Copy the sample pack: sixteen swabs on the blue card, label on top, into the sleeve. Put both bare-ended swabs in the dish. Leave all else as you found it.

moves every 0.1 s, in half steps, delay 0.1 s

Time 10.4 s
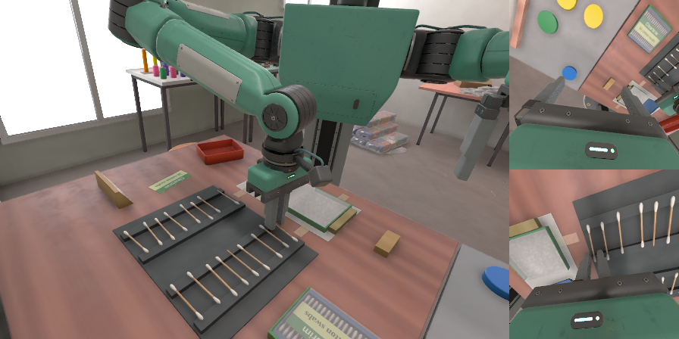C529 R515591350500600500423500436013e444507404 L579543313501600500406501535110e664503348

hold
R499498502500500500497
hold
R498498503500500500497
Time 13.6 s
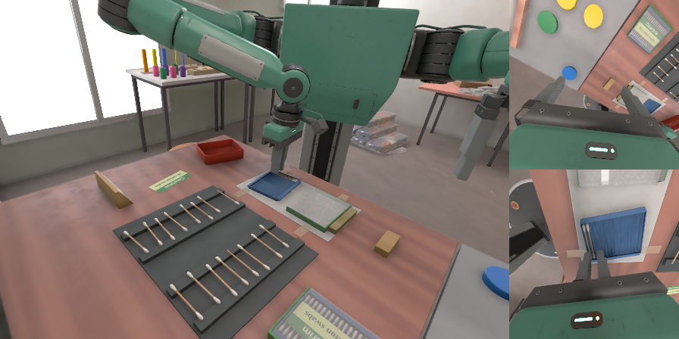C529 R520589400495600504440500420012e437501411 L579543313501600500406501535110e664503348

R444474458497508498500
R430482447498508496500e453492557
R428490445498506496500
R426496444497504498500
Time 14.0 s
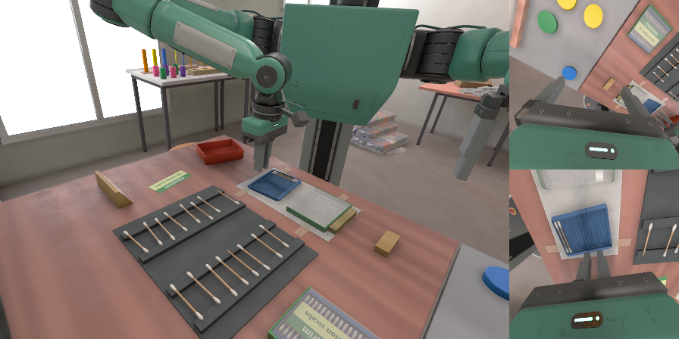C529 R507584390497600503436501423012e429499421 L579543313501600500406501535110e664503348

R429500444498504499500
R428502443498504499500
R429506444497504498500
R432510448e486512517
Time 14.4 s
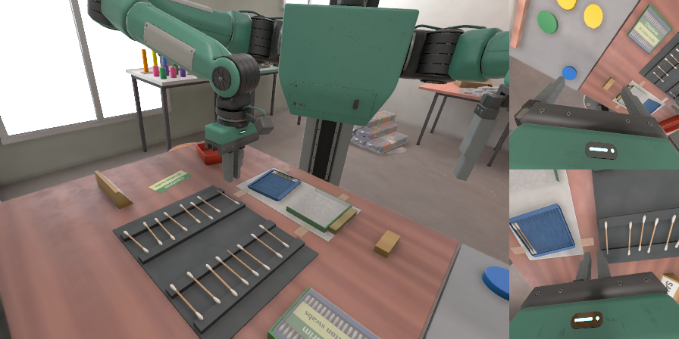C529 R491584377499600502434501425012e422501430 L579543313501600500406501535110e664503348

R437514451497502501500e492510509
R454516465497502501500e496512502
R473518480e498514499
R488516492e501512496
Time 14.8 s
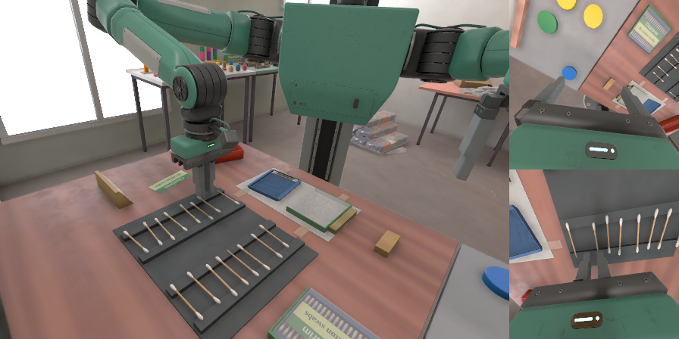C529 R479588367500600501433500426012e419504433 L579543313501600500406501535110e664503348

R498514499e502510494
R502508501e506502492
Re503502495
hold
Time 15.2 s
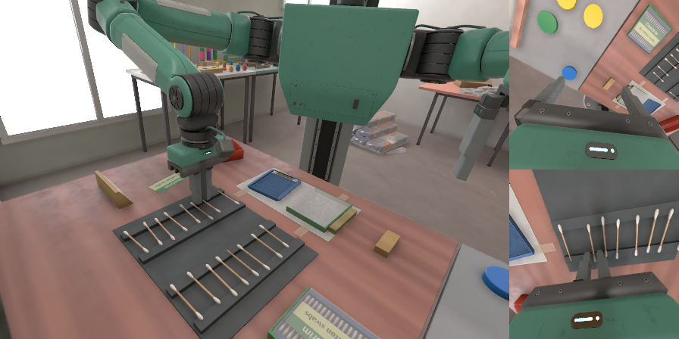C529 R478591367499600501433500426012e420505433 L579543313501600500406501535110e664503348

hold
R501498503500502500497
hold
R499498502500500500497
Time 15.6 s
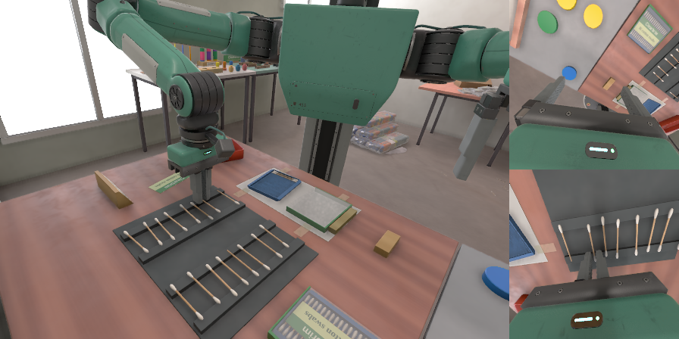C529 R478591367500600501432500427009e420505433 L579543313501600500406501535110e664503348

hold
R501496503
R504484505500498500500
R512472510502498501500
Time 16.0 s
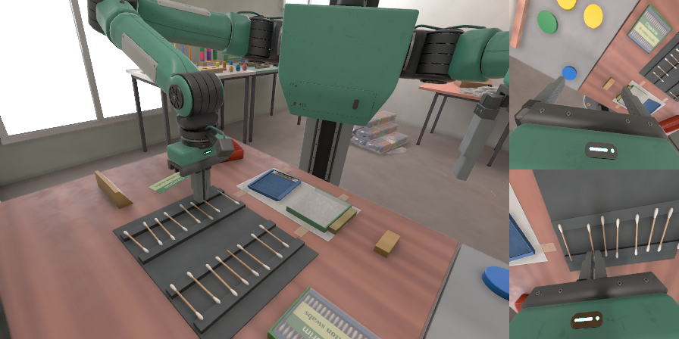C529 R478590367500600501432500426004e419505433 L579543313501600500406501535110e664503348

R533470526502496504496
R555474544502492504500
R567482554502492504500
R570492558503494502509e520484473
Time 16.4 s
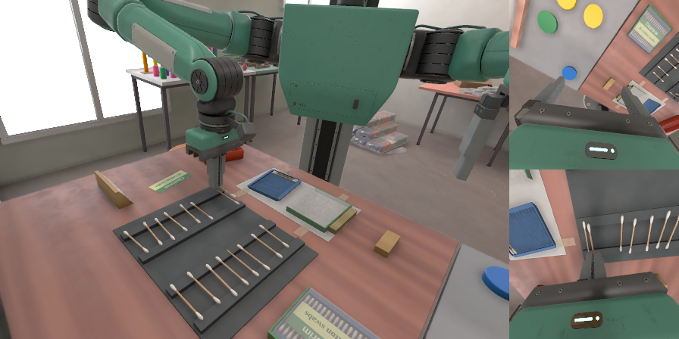C529 R487584373497600502436500424003e421502432 L579543313501600500406501535110e664503348

R571498559503496502500
R572500557502496501500
R571502556502496501500
R570506558502496501500
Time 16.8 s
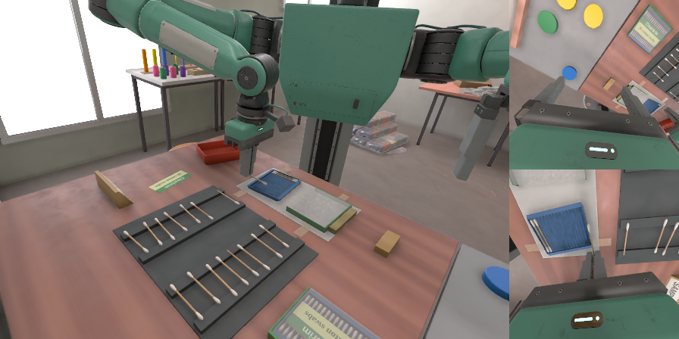C529 R503584386495600503438500421004e426499425 L579543313501600500406501535110e664503348

R566510556502496501509e541500453
R561514550502496501500e541504453
R545516537e531510463
R527520525e521514475
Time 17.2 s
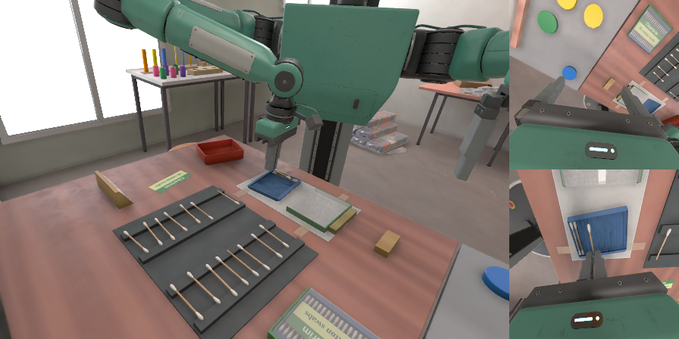C529 R517587397494600504441499419004e434499415 L579543313501600500406501535110e664503348

R511520512
R504516505
R499508502
hold
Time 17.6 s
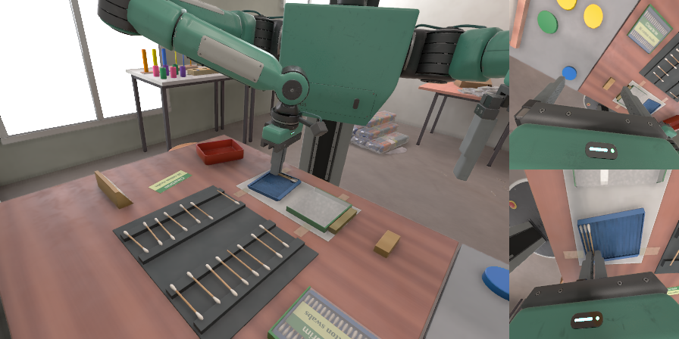C529 R519591399494600504441500419004e437502411 L579543313501600500406501535110e664503348

hold
hold
R501498503500500500510
R501498503500500500509
hold
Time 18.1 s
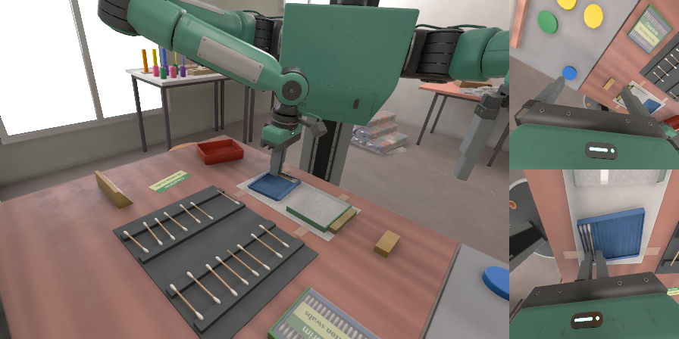C529 R519591399494600504441500419014e437502411 L579543313501600500406501535110e664503348

hold
R498492499
R499478494498502499500
R495468475498506499500
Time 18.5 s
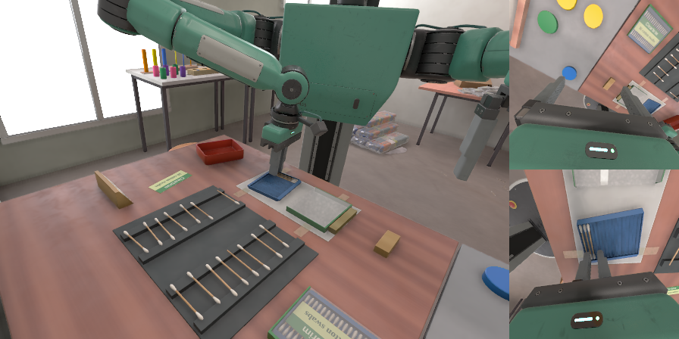C529 R519590399494600504441500420013e437502411 L579543313501600500406501535110e664503348

R490470446498512496500
R487478422498512496500
R485486414497510498500e501498498
R485494411497510498500e508504491
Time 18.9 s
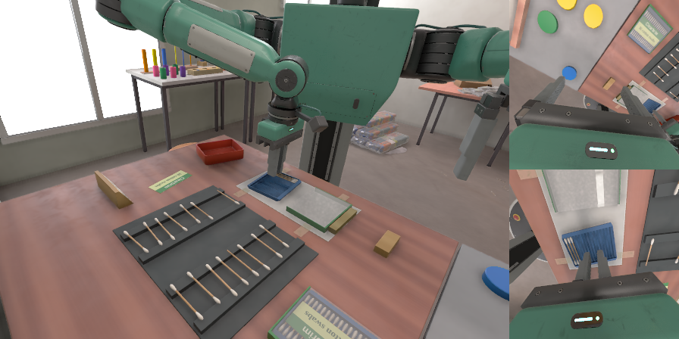C529 R517584385497600503434500425013e435500413 L579543313501600500406501535110e664503348

R486498409497510498500e512508486
R486502409497508498500e514514483
R485504411497506498500e519518479
R485508414497506498500e519516479
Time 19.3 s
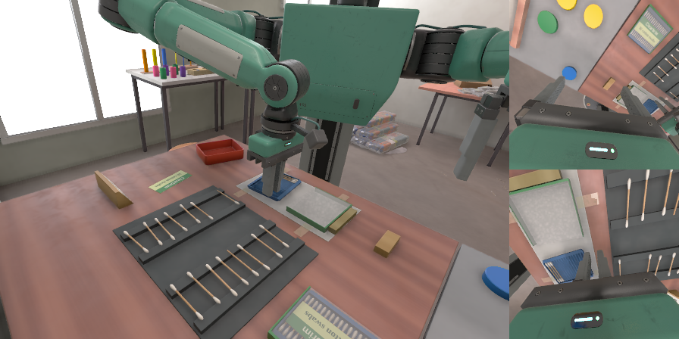C529 R513584364498600502429500429013e438501410 L579543313501600500406501535110e664503348

R487510417497506498500
R489514433498504499500
R493518457
R495518478497502501500
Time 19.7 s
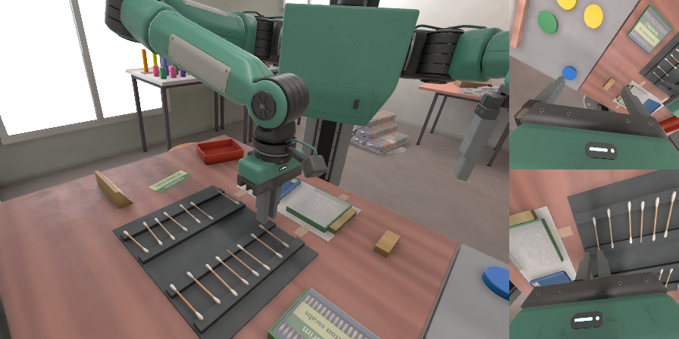C529 R511588348500600501427501432013e442505406 L579543313501600500406501535110e664503348

R497516493
R497512501
R499506502
hold
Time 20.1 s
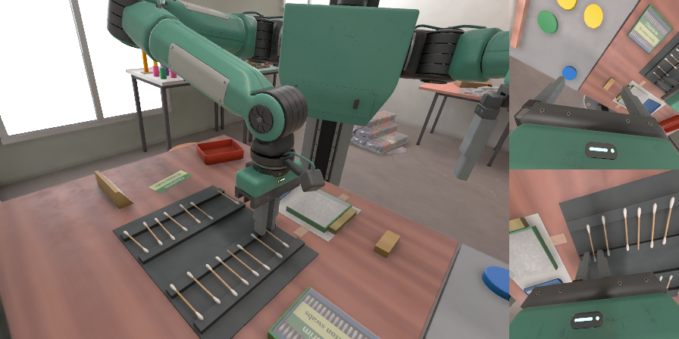C529 R510591346499600500426500432013e444507404 L579543313501600500406501535110e664503348

R501498503
hold
R499498502500500500497
R499498502500500500496
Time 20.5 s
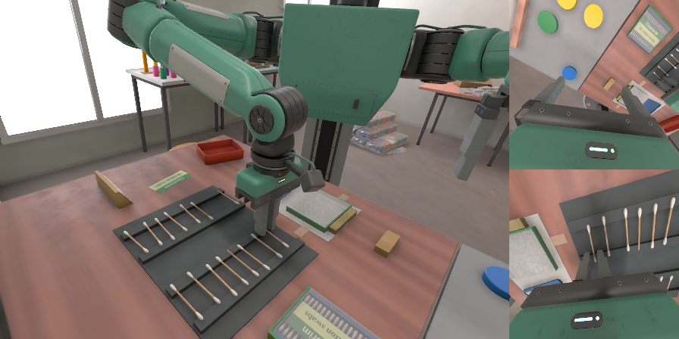C529 R510591346499600500426500432013e444507404 L579543313501600500406501535110e664503348

hold
R501498503500500500497
hold
hold
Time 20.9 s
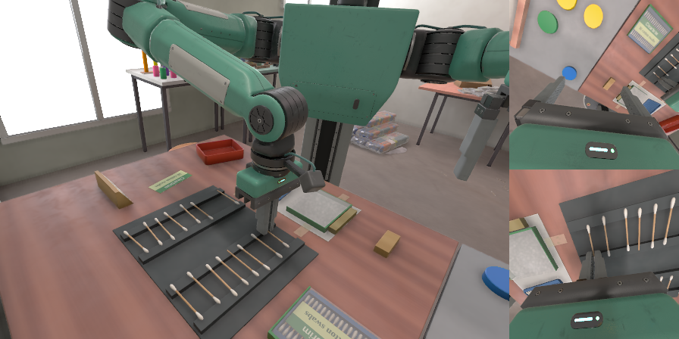C529 R510591346499600500426500432004e444507404 L579543313501600500406501535110e664503348

R499490504500498500500
R499476509
R503468528502494501496
R509470559502490501500
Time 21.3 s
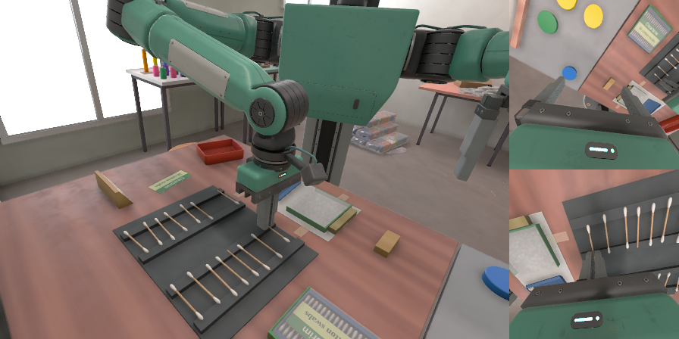C529 R511588347499600501427500431003e443506405 L579543313501600500406501535110e664503348

R511478581502488501500
R510486590502490504509e481480521
R513494593503490502500e486484517
R513500593503492502500e485490516
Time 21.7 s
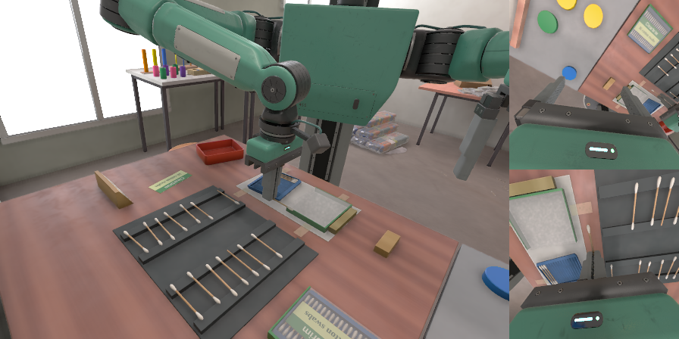C529 R513584364497600502433499425003e439501409 L579543313501600500406501535110e664503348

R513504593502494501500e486496514
R513506593502494501500e487498513
R513508590502494501509e492500509
R512512584502494501500e495504504
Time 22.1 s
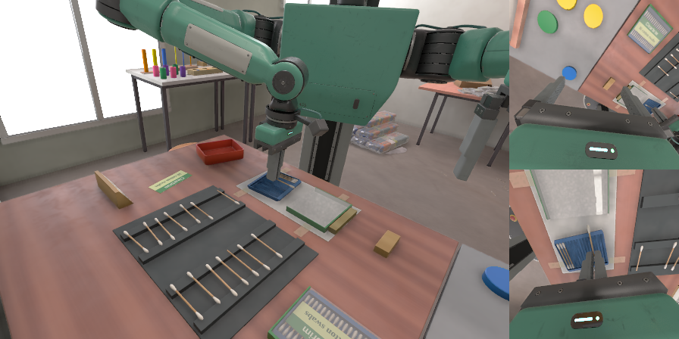C529 R516585385496600502437499422004e436499413 L579543313501600500406501535110e664503348

R510516569502496501500e498510499
R507520548503498499500e499514497
R502520526
R501518510
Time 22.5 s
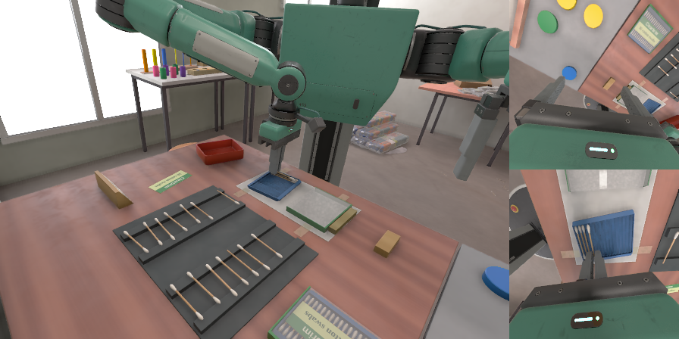C529 R518589397496600503439500420004e435501413 L579543313501600500406501535110e664503348

R501514503
hold
hold
hold
R501498503499498502510
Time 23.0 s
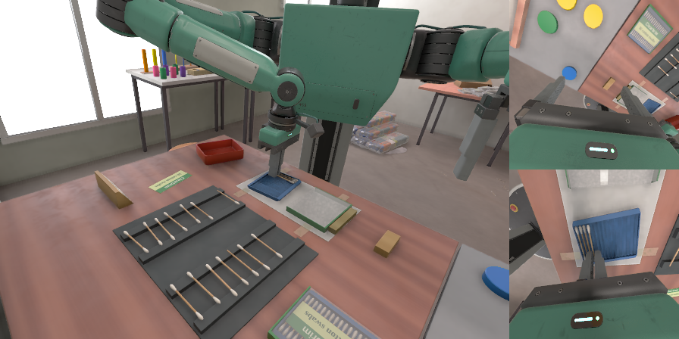C529 R518591398496600504439500420004e435503412 L579543313501600500406501535110e664503348

R501498503499498502506
R499498502500500500500
hold
R497490501
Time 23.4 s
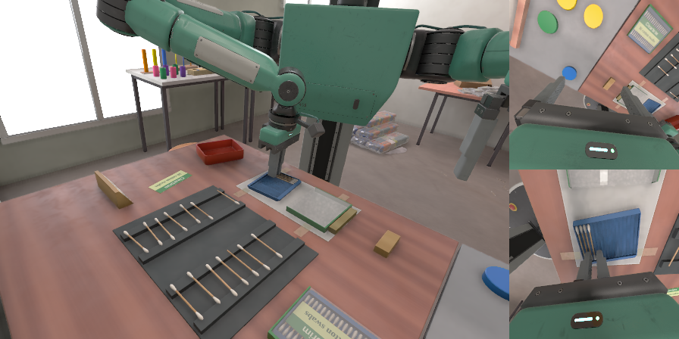C529 R518591398495600504440500420010e436502412 L579543313501600500406501535110e664503348

R495476497498502499500
R479468484498504499500
R455468463499508497500
R436476448498508496500
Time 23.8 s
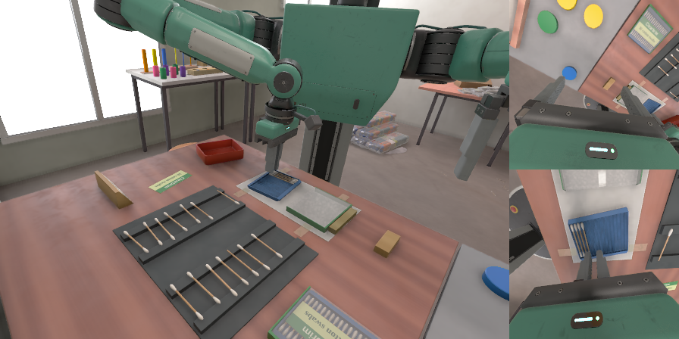C529 R515586395496600503438500421010e433500415 L579543313501600500406501535110e664503348

R427486440497506498500e461498548
R425494439498506499500e473500537
R427498440498506499500
R425502439498506499500
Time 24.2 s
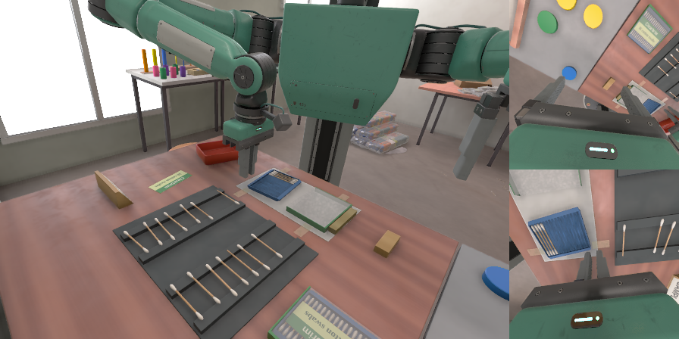C529 R499584381498600502434500425010e425499426 L579543313501600500406501535110e664503348

R426504437498506499500
R430508439
R434510444497502501500e494512506
R444514454497504501500e496512502
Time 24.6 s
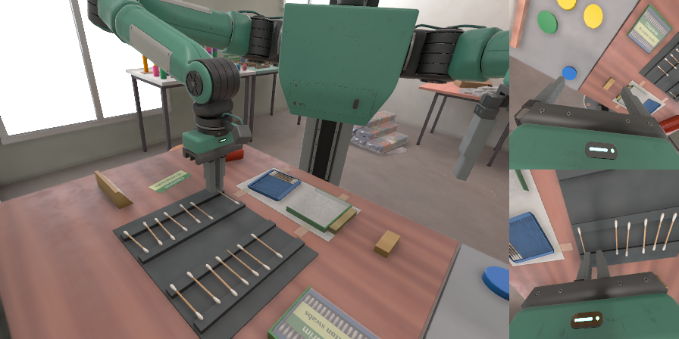C529 R483586367499600502431501427010e421503431 L579543313501600500406501535110e664503348

R463518469e501512496
R479518484
R493516496
R500512500
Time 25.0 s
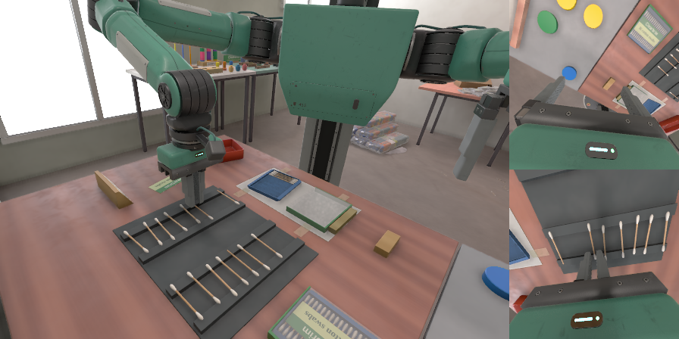C529 R475590361499600501430500428010e421505431 L579543313501600500406501535110e664503348

hold
R501500503
hold
hold
R501498503500500500497
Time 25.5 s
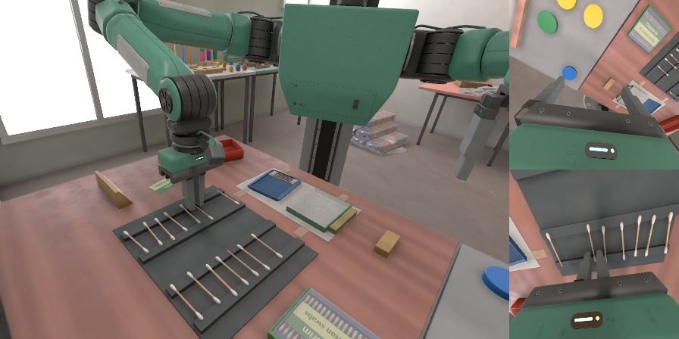C529 R475591361499600501430500428010e421506430 L579543313501600500406501535110e664503348

hold
hold
R500498500498500499497
hold
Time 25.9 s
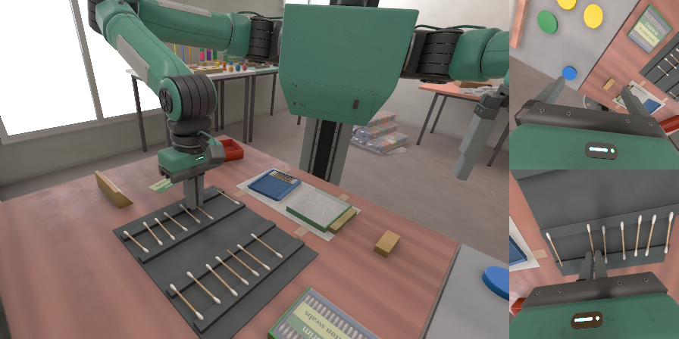C529 R475591361499600501430500428004e421506430 L579543313501600500406501535110e664503348

R501498503500500500500
R504490505
R507476507502498501500
R521468519502496501509
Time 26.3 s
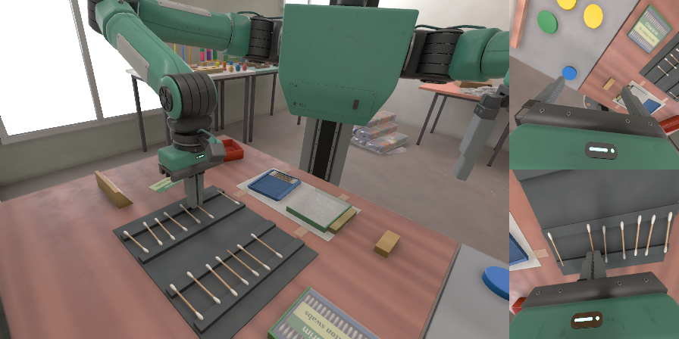C529 R476590362500600501430500428003e421506431 L579543313501600500406501535110e664503348

R546470540501492503500
R564478556502492504500
R570488561503492502500e514482483
R572494562502494501500
